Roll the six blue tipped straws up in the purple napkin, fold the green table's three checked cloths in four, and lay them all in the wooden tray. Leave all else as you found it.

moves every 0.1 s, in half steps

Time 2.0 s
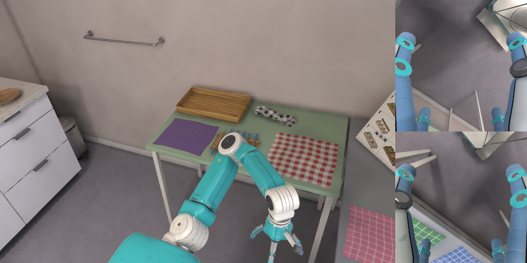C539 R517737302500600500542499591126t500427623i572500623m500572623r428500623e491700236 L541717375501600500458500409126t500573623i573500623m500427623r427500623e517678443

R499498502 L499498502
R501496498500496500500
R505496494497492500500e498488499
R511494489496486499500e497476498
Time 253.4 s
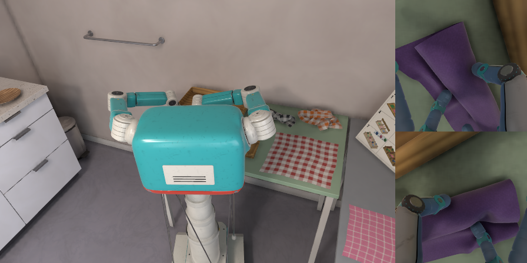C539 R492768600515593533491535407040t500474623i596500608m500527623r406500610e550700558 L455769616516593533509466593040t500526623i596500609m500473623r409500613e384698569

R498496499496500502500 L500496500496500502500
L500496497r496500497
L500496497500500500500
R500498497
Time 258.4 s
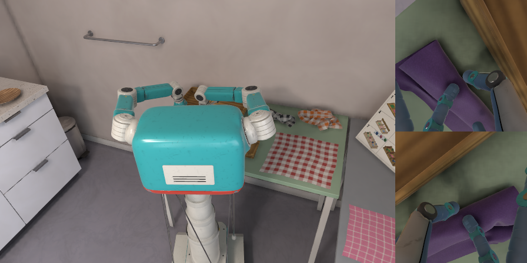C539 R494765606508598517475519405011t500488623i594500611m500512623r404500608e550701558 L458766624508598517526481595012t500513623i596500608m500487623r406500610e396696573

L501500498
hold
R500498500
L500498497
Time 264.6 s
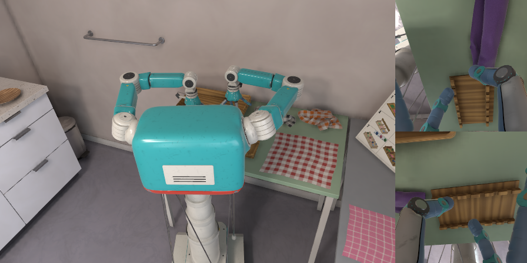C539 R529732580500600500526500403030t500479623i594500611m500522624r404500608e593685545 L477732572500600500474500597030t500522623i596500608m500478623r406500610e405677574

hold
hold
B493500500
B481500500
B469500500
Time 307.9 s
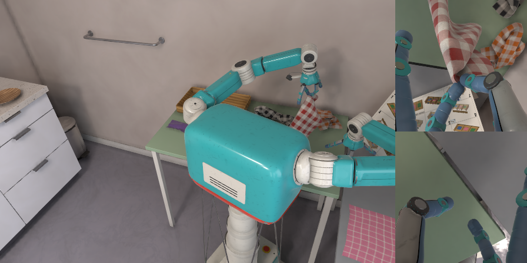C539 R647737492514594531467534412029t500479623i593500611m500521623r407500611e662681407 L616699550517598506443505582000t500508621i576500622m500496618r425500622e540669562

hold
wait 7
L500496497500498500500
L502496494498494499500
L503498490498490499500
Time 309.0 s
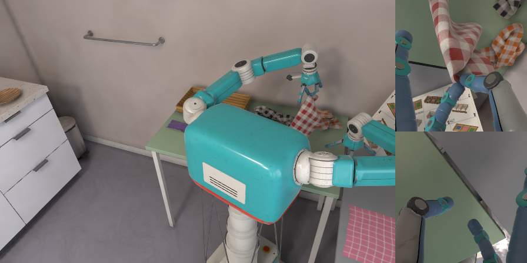C539 R647737492514594531467534412029t500479623i593500611m500521623r407500611e662681407 L616698550517598506442505581000t500508621i576500622m500496618r425500622e540669562

L504498488496488499500
L505496486496486499500
L504496485497486498500
L505496484495484496500
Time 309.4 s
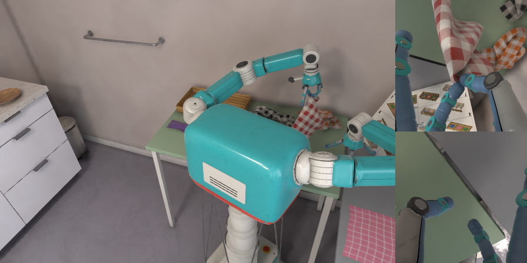C539 R647737492514594531467534412029t500479623i593500611m500521623r407500611e662681407 L618699548517598504434508575000t500508621i576500622m500496618r425500622e542669560

L505498484494484498500
L507498485494484498500
L507496485494484498500
L504496485496484499500
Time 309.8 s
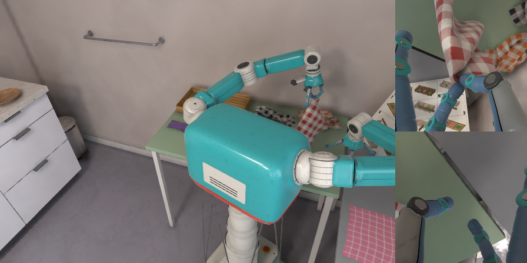C539 R647737492514594531467534412029t500479623i593500611m500521623r407500611e662681407 L619699544518598502425513565000t500508621i576500622m500496618r425500622e543669559

L504496485496484499500e501494496
L505498484495484496500
L505498484495484496500
L507498485494484498500
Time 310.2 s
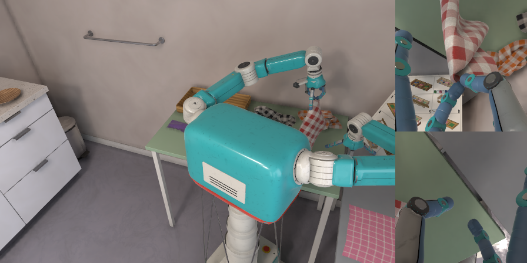C539 R647737492514594531467534412029t500479623i593500611m500521623r407500611e662681407 L621699541520598501418516555000t500508621i576500622m500496618r425500622e544669558

L507496485496484499500
L505496484496486499500
L505496484495484496500
L507496485495484496500
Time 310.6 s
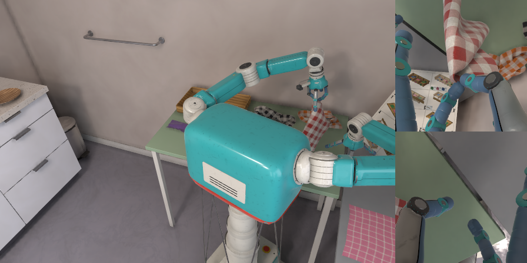C539 R647737492514594531467534412029t500479623i593500611m500521623r407500611e662681407 L622699538521598500413519545000t500508621i576500622m500496618r425500622e545669556

L507498485494484498500
L505498484494484498500
L504498485496484499500
L503502487496486499500
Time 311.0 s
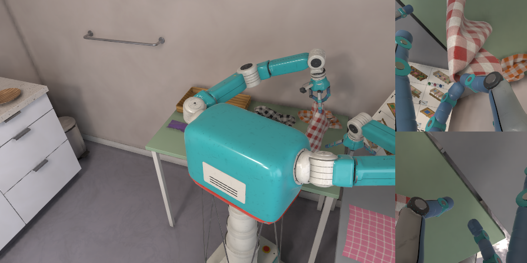C539 R647737492514594531467534412029t500479623i593500611m500521623r407500611e662681407 L624699535523597498408522532000t500508621i576500622m500496618r425500622e546670555

L501508488496486499500
L496520495496486499500
L489530501497488500500
L479530507499490502500
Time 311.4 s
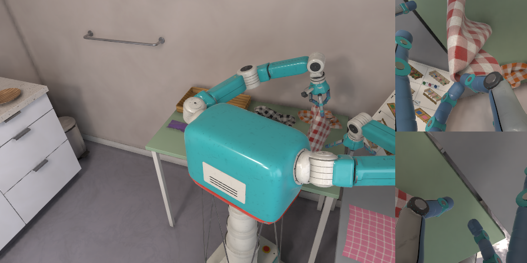C539 R647737492514594531467534412029t500479623i593500611m500521623r407500611e662681407 L623703533523597498405523522000t500508621i576500622m500496618r425500622e545673557

L471526511499494502500
L463520515499498504500
L458518518501500506500
L458516518501500506500
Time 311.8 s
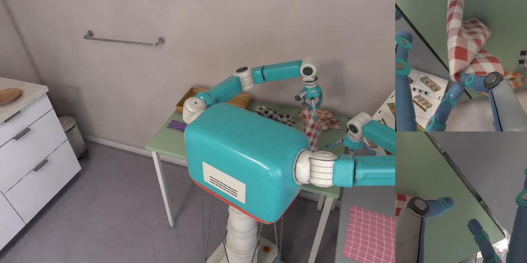C539 R647737492514594531467534412029t500479623i593500611m500521623r407500611e662681407 L617708536521598498404521519000t500508621i576500622m500496618r425500622e540678563

L459516517499500507500
L461520515e474514528
L462522513500500503500e471516528
L463526515e468516528
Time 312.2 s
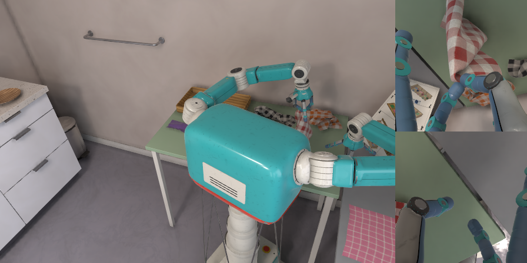C539 R647737492514594531467534412029t500479623i593500611m500521623r407500611e662681407 L607714541517598498403517519000t500508621i576500622m500496618r425500622e534681570

L466528514e470518525
L465532513e469528524
L466532511e471528521
L467530513
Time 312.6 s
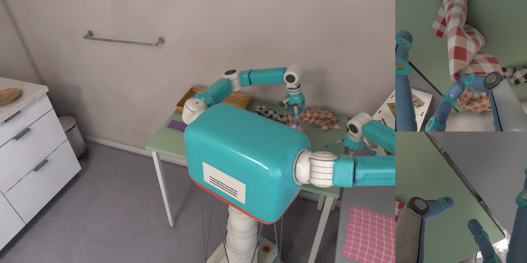C539 R647737492514594531467535412029t500479623i593500611m500521623r407500611e662681407 L600721544517598499403517519000t500508621i576500622m500496618r425500622e528686575

L466530514
L466530514
L467530513
L469528511
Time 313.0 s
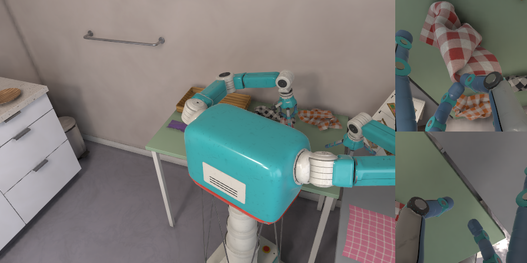C539 R647737492514594531467534412029t500479623i593500611m500521623r407500611e662681407 L593728548517598499403517519000t500508621i576500622m500496618r425500622e520691580

L473524509
L479518507
L485512506
hold
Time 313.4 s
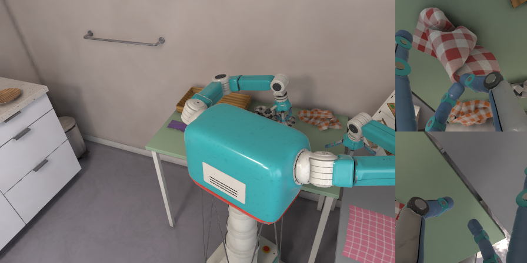C539 R647737492514594531467534412029t500479623i593500611m500521623r407500611e662681407 L589733550517598498403517519000t500508621i576500622m500496618r425500622e516694582

L496500499
hold
L498496499
hold
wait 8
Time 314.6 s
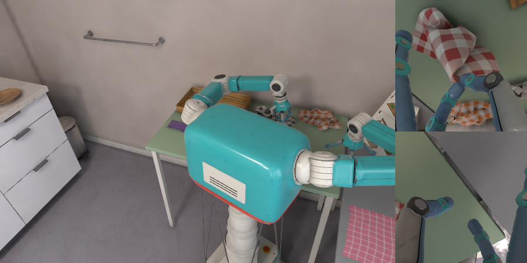C539 R647737492514594531467534412029t500479623i593500611m500521623r407500611e662681407 L588733550517599498403517519000t500508621i576500622m500496618r425500622e515695582

R492502507497502500500t500503499m500497499
R483508515496504502500t500511495i501500499m500485493r499500499
R472516526492506504500t500503499i503500497m500497499r497500497
R463522535491506505500t500509496i501500499m500487494r499500499
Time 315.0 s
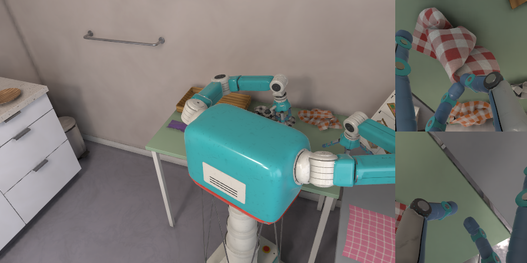C539 R645739495514595529464532412015t500485621i593500612m500514620r407500611e663684413 L588733550517599498403517519000t500508621i576500622m500496618r425500622e515695582

R458526541489508507500t500496503i504500497m500505504r497500497
R456528544488510506500t500503499i503500498m500496499r498500498
R454528546488508506500t500495503i503500497m500508504r498500498
R453530544489508507500i502500498
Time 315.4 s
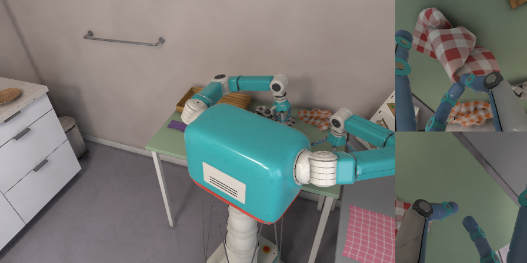C539 R634746506510598519457521412013t500486621i594500610m500512621r408500612e662690431 L588733550517599499403517519000t500508621i576500622m500496618r425500622e515695582

R453530544488510509500r498500498
R453530544487510507500i502500498
R454532543488510506500i503500497
R455534541488510506500
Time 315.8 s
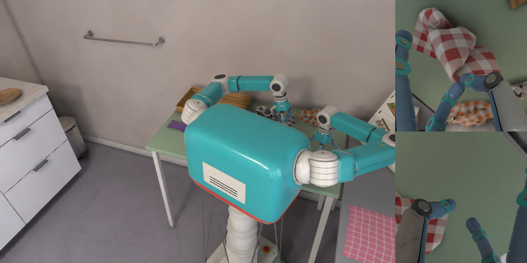C539 R624754516505600508449510414022t500482623i594500611m500518623r410500614e657697447 L588733550517599499403517519000t500508621i576500622m500496618r425500622e515695582

R460534535491510505500i502500498
R464530527491508505500
R471526521492506504500
R479518514496504502500
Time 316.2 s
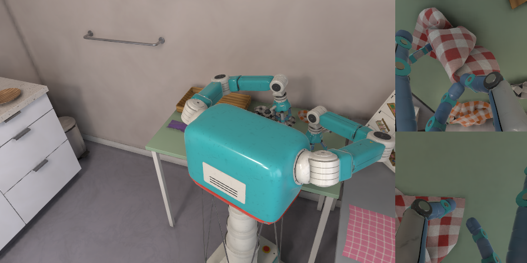C539 R617761522501600500444501417023t500482623i593500611m500518623r410500614e651702458 L588733550517599498403517519000t500508621i576500622m500496618r425500622e515695582

R488508506499502502500i502500498
hold
hold
Ri502500498
R497498500500502500500i504500496
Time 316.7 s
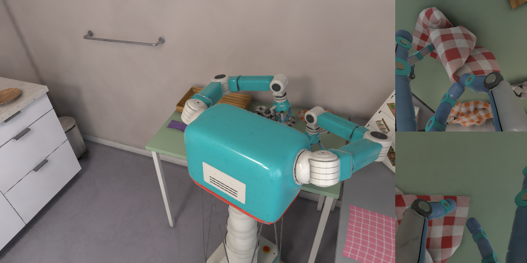C539 R615763523500600500443500418023t500482623i592500612m500518623r410500614e650703460 L588733550517599498403517519000t500508621i576500622m500496618r425500622e515695582

R496500502500504500500
R493502502500504500500
R490504500501506498500
R489506501501508498500
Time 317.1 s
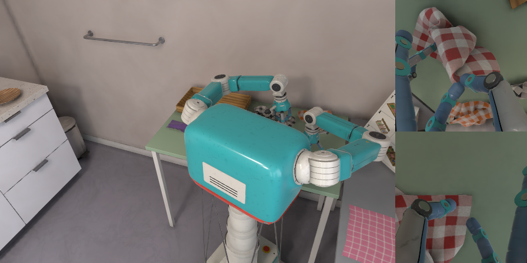C539 R614764524500600500440500420023t500482623i592500612m500518623r410500614e649703461 L588733550517599498403517519000t500508621i576500622m500496618r425500622e515695582

R486510502500510500500
R488512503500508500500
R490516503500504500500
R494516501500502500500
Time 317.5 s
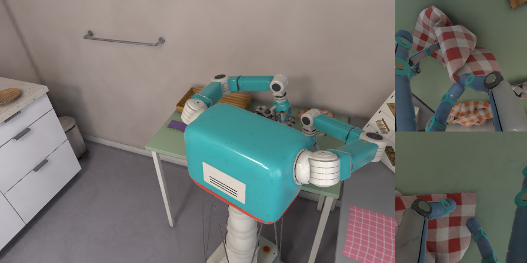C539 R612766525500600500436500423023t500482623i592500612m500518623r410500614e647706462 L588733550517599498403517519000t500508621i576500622m500496618r425500622e515695582

R498514499
R498508499
hold
hold
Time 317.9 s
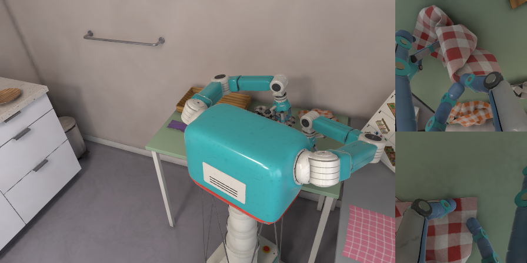C539 R611770525500600500436500424023t500482623i592500612m500518623r410500614e647707462 L588733550517599498403517519000t500508621i576500622m500496618r425500622e515695582

hold
R498500499
R498502499
R498502499
R498502499
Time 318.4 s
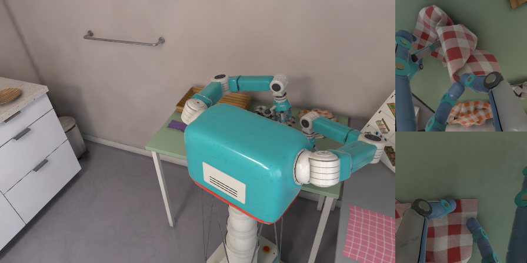C539 R611770525500600500436500424023t500482623i592500612m500518623r410500614e647707462 L588733550517599498403517519000t500508621i576500622m500496618r425500622e515695582

R500504497
R500504497
Rt500499500
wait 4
Rt500504501m500496501r494500495
hold
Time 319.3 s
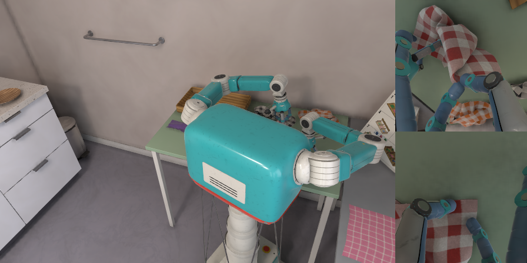C539 R611771525500600500436500424021t500483623i592500612m500517623r409500613e647708462 L588733550517599498403517519000t500508621i576500622m500496618r425500622e515695582

Rt500504500m500496500
Rt500505500m500495500
R500502497t500505500m500495500
Rt500504500m500496500
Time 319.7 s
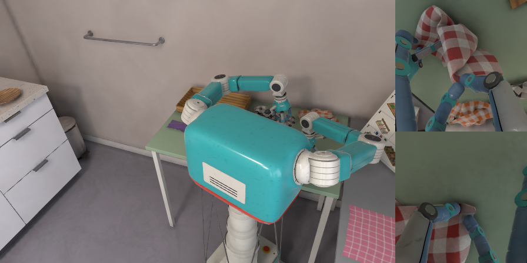C539 R611771525500600500436500424008t500490623i592500612m500511623r404500609e647708462 L588733550517599498403517519000t500508621i576500622m500496618r425500622e515695582

Rt500504500m500495500
Rt500504500m500495500
R498504499t500504500
Rt500504500m500495500
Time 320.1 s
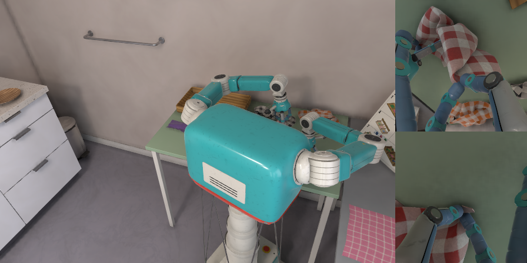C539 R611771525500600500436500424000t500495623i592500612m500506623r404500609e647708462 L588733550517599498403517519000t500508621i576500622m500496618r425500622e515695582

R500502497t500504500m500495502
Rt500504500m500495502
Rt500506499m500492500
Rt500517489i502500498m500475484r501500501
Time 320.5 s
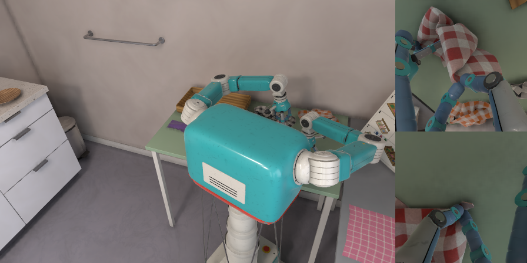C539 R611770525500600500436500423000t500494625i592500612m500503626r404500609e647707462 L588733550517599499403517519000t500508621i576500622m500496618r425500622e515695582

R501506498t500530475i499500500m500458463r504500503
R501504498t500536466i497500502m500451446r506500505
Ri497500502r505500504
Rt500533469i498500502m500450445r505500504
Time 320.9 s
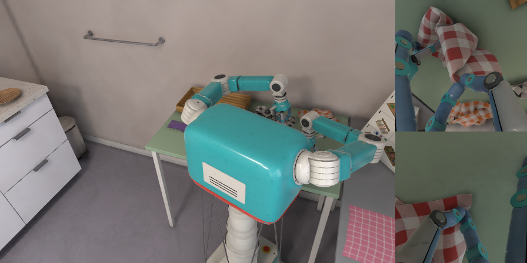C539 R611770525500600500436500423000t500498623i587500616m500503627r409500613e647707462 L588733550517599498403517519000t500508621i576500622m500496618r425500622e515695582

R500502497i499500500r505500504
Rr506500504
Ri499500501r504500502
Ri495500503r502500501
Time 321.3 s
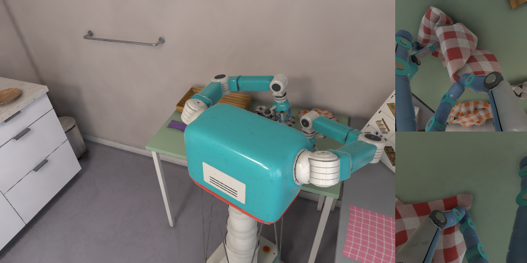C539 R611770525500600500436500424000t500497623i585500617m500503627r416500618e647707462 L588733550517599498403517519000t500508621i576500622m500496618r425500622e515695582

Rr503500502
Ri498500501r505500503
Ri498500501r504500502
Rr502500501
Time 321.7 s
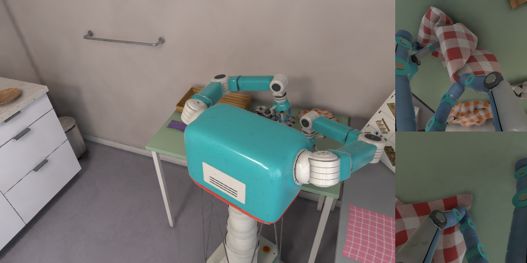C539 R611770525500600500436500424000t500497623i581500620m500503627r419500620e647707462 L588733550517599498403517519000t500508621i576500622m500496618r425500622e515695582

Ri498500501r502500501
Rr502500501
hold
Ri499500500
Rr502500500
Ri498500501
Ri497500501r502500501
hold
R500500497 L500498500
R501494496 L496502505502502501500
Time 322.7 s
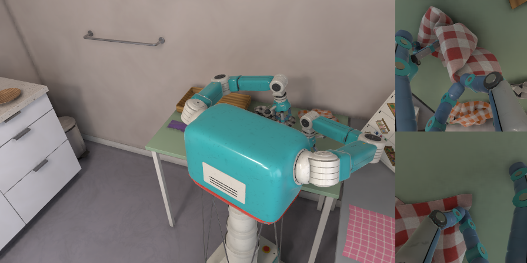C539 R611770525500600500436500424000t500497623i575500622m500503627r424500622e647707462 L588733550517599498403517519000t500508621i576500622m500496618r425500622e515695582

R499486494 L491506508500506503500
R499474494 L486510515500508503500
R501466493 L482514519502510504500
R501460493 L480518522502512504500
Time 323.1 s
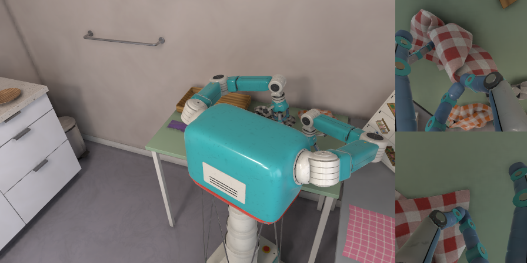C539 R611765524500600500436500424000t500498623i575500622m500503627r424500622e648705461 L586736553515599498404514525000t500508621i576500622m500497618r425500622e513696583

R500458490 L479520524502514504500
R497462485t500499500i506500497m500499498r494500497 L478520526504514505500
R496468479i513500493m500501497r488500493 L477520523504514505500
R496476472500498500500t500498499i515500491m500501497r486500491 L479520524502514504500
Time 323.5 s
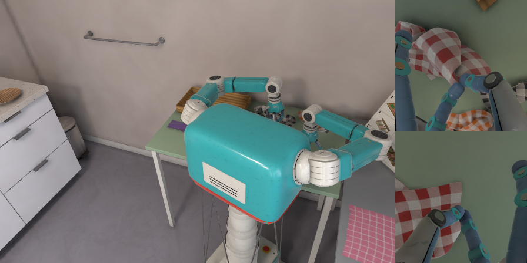C539 R611758521500600500436500424000t500496624i578500621m500504627r422500621e650701460 L582741558511599499407511534000t500508621i576500622m500497618r425500622e508697585

R494482465500496500500t500504496i510500494m500493493r490500494 L479520524502514504500
R492486461500496500500t500504497i502500499m500493495r498500499 L480522522502514504500
R493488459 L480524522502514504500
R493488459500496500500i497500502r501500501 L480526520502514504500
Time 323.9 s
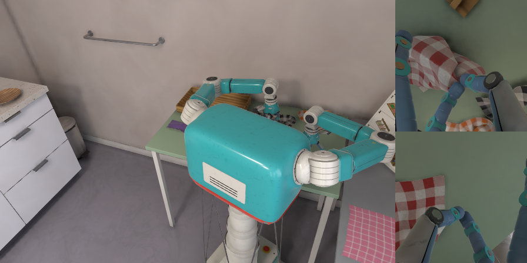C539 R610755513500600500437500422000t500496622i589500615m500506624r412500615e653700454 L577747565507600499411507545000t500508621i576500622m500497618r425500622e504699586

R493488459t500503498m500494496r501500500 L480526520502514504500
R492486458499496502500t500502498r500500499 L480528520501514506500
R492486458 L481526521501514506500
R492488461500496500500t500502499m500494497r501500501 L482526519502514504500
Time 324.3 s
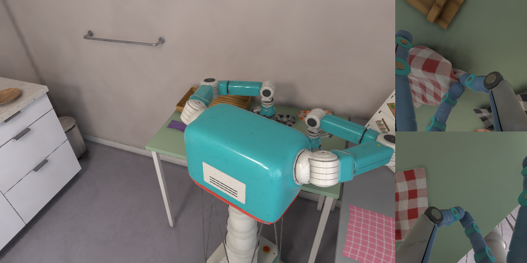C539 R608752504500600500440500420000t500496622i587500616m500506624r413500615e656699449 L573753569503600499416503555000t500508621i576500622m500497618r425500622e500701587

R492488461500496500500r501500501 L481528518502514504500
R493488464m500495497 L482524517502512504500
R494488468500498500500 L485520516500510503500
R497492475500498500500 L489516511500508503500
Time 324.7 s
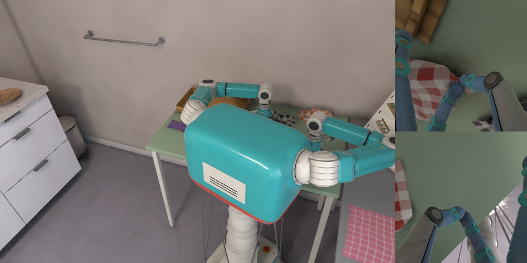C539 R607751497500600500441500419000t500496622i587500616m500506624r413500616e658698444 L570759573501600500421501562000t500508621i576500622m500497618r425500622e498703587

R497494485500498500500t500502499 L492510507
R498496493 L496502502500502500500
L497498500
hold
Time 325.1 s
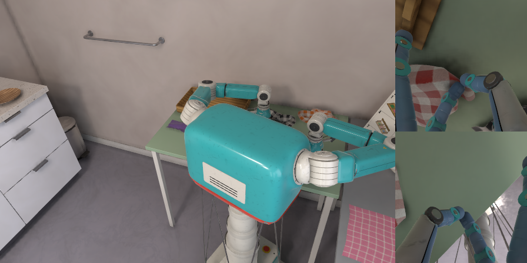C539 R607750494500600500442500418000t500496622i587500616m500506624r413500616e658697443 L568761575500600500423500564000t500508621i576500622m500497618r425500622e497703587

Rt500501499
R498498499500498500500t500500499m500496498
R498498503500494500500t500494500i503500498m500503499r497500498
R498498509500488500500t500484501i507500495m500514500r493500495
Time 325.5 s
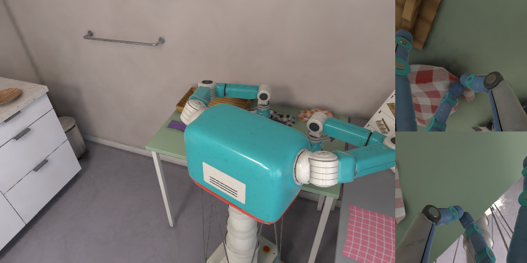C539 R606750495500600500445500417001t500492622i588500615m500507623r412500615e658697444 L568761575500600500423500564000t500508621i576500622m500497618r425500622e497703587

R500498513500482500500t500480501i509500493m500520501r491500493
R501500518500476500500m500517501
R500500523500472500500t500493500m500509500
R499500524500470500500t500499500
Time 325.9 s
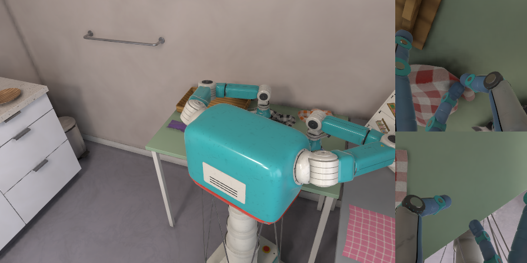C539 R607750500500600500462500408036t500475623i595500609m500524623r405500609e657697447 L568761575500600500423500564000t500508621i576500622m500497618r425500622e497703587

R500500523500470500500
R500502523500470500500m500499500
R500502523500470500500t500501500m500499500
R502500524500470500500
